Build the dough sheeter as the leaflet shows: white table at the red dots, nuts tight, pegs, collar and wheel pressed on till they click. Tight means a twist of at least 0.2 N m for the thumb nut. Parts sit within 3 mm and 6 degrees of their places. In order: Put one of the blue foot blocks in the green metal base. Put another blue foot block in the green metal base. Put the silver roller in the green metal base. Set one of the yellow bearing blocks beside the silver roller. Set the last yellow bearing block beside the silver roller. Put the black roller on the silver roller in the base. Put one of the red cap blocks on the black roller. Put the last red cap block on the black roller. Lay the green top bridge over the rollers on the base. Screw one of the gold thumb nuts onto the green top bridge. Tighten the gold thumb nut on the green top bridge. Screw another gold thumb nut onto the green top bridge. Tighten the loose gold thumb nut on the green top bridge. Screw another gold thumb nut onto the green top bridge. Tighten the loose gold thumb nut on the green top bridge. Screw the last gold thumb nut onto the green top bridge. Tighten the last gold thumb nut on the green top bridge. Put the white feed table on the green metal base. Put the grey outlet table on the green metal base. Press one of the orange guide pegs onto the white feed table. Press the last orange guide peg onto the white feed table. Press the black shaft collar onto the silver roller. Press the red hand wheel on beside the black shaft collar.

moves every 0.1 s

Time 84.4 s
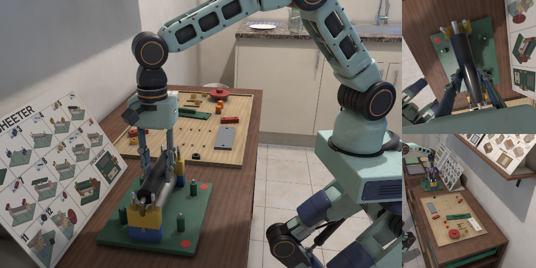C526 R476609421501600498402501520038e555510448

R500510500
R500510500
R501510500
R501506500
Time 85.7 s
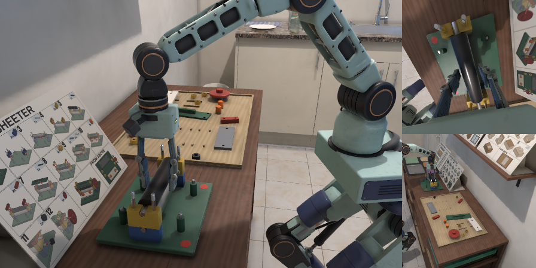C526 R476613421501600498402501520054e554511447

R502469504
R506461515500499500500
R511464527500498500500
R515473538500497500500
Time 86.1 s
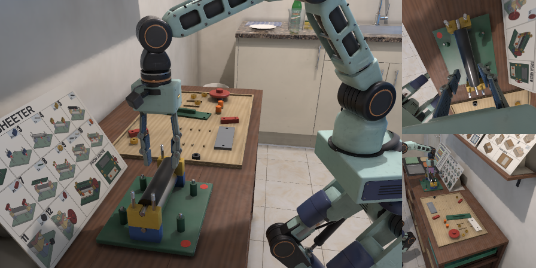C526 R479599427501600498402501518054e560506451

R519484546500497500532
R520495550501497499500
R521500551501497499500
R521502551501497499500
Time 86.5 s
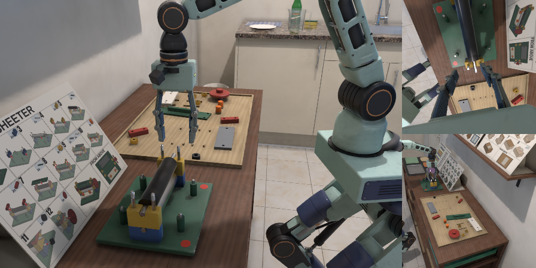C526 R487595448501600499401501514071e570498460

R520502550500497500500
R520503550500497500500
R520503550501497500500
R520503550501497499500
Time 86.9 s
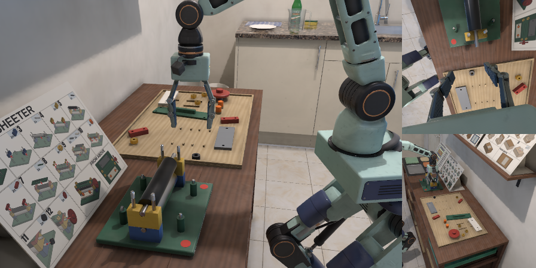C526 R496596470500600498400500509086e578495466

R520503551501497499500
R520503550501497500500
R521502550501497500500
R521502551501497500500
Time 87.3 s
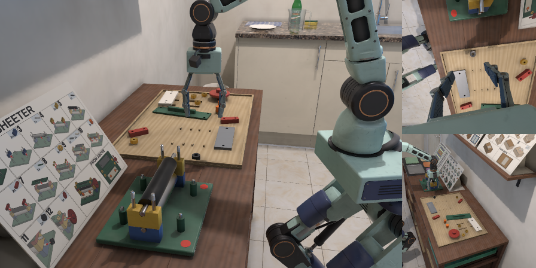C526 R505597492500600499400500504086e582493471

R520503550501497500500
R520503550501497499500
R520503550501497499500
R520503550500497500500
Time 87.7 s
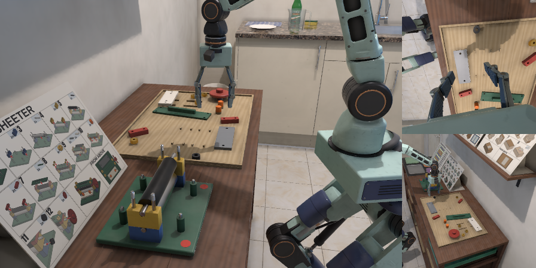C526 R513599513500600499400500499086e583493476

R521503551501498500500
R520503550501497500500
R520504550501497500500
R521507551501497500500
